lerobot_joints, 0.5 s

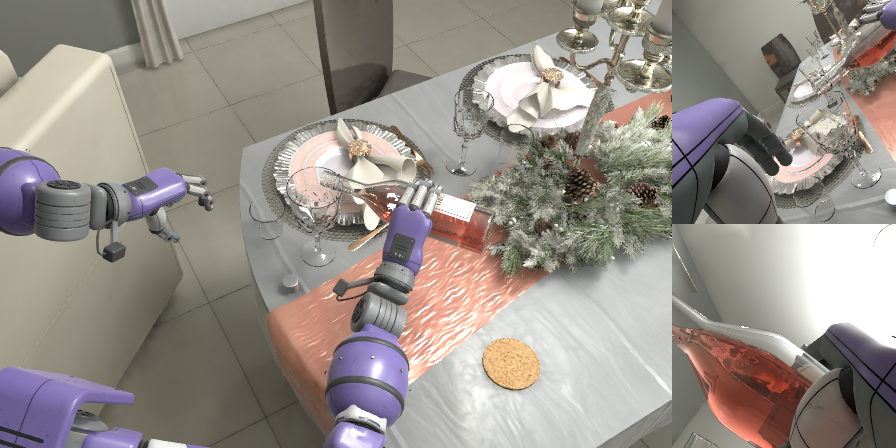R joints 57 69 -29 85 97 30 -30, 662 -496 978, 95 -15 -27, 27 -2 96, 51, tips 17 12 124, 21 79 124, 4 77 125, -13 79 121. L joints 127 10 -78 113 43 -85 74, 499 -150 1008, 30 -15 -94, -84 43 -34, 56, tips 15 -11 124, 23 -82 125, 6 -82 126, -10 -40 66. Torso joints 311. Camera -66 -569 1785, 61 19 -77, 28 -96 -1
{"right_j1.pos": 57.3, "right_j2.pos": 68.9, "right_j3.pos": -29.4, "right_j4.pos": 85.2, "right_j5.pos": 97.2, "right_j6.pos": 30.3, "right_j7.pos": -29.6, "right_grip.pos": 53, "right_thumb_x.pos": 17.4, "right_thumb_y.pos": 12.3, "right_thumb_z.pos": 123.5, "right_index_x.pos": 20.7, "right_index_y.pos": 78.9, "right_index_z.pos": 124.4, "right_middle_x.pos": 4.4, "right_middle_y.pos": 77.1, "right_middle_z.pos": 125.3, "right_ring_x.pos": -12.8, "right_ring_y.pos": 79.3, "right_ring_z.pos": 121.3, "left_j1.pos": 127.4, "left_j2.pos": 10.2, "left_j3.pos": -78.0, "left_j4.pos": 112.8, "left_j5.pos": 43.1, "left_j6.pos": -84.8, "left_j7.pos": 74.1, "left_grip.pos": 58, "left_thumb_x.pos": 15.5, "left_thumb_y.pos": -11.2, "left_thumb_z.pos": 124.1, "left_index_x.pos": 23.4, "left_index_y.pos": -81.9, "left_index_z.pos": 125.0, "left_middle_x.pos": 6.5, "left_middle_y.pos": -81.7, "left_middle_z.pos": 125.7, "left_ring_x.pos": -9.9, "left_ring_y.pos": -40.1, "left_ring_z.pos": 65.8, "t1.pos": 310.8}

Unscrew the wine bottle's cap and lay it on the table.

{"right_j1.pos": 57.8, "right_j2.pos": 70.1, "right_j3.pos": -29.2, "right_j4.pos": 85.9, "right_j5.pos": 97.2, "right_j6.pos": 29.1, "right_j7.pos": -31.6, "right_grip.pos": 37, "right_thumb_x.pos": 18.9, "right_thumb_y.pos": 55.9, "right_thumb_z.pos": 111.7, "right_index_x.pos": 20.7, "right_index_y.pos": 51.9, "right_index_z.pos": 118.4, "right_middle_x.pos": 4.3, "right_middle_y.pos": 64.2, "right_middle_z.pos": 121.2, "right_ring_x.pos": -12.4, "right_ring_y.pos": 73.5, "right_ring_z.pos": 120.5, "left_j1.pos": 127.4, "left_j2.pos": 10.3, "left_j3.pos": -78.0, "left_j4.pos": 113.0, "left_j5.pos": 43.1, "left_j6.pos": -84.9, "left_j7.pos": 74.2, "left_grip.pos": 58, "left_thumb_x.pos": 15.3, "left_thumb_y.pos": -11.5, "left_thumb_z.pos": 124.1, "left_index_x.pos": 23.3, "left_index_y.pos": -81.9, "left_index_z.pos": 125.0, "left_middle_x.pos": 6.0, "left_middle_y.pos": -81.7, "left_middle_z.pos": 125.3, "left_ring_x.pos": -9.9, "left_ring_y.pos": -40.1, "left_ring_z.pos": 65.5, "t1.pos": 310.9}
